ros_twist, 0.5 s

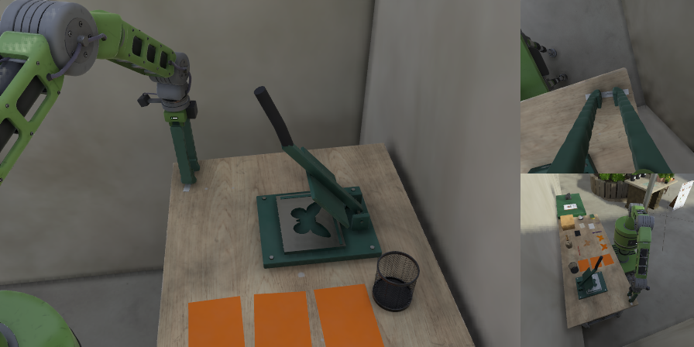R 730 -265 902, 0 0 -100, 98 -17 0, 30. Camera -253 -429 1751, 74 -2 -67, -8 -100 -6

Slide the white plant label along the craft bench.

twist: {linear: {x: 0.000, y: 0.041, z: 0.002}, angular: {x: 0.00, y: 0.00, z: 0.02}}
gripper: {position: 0.030}
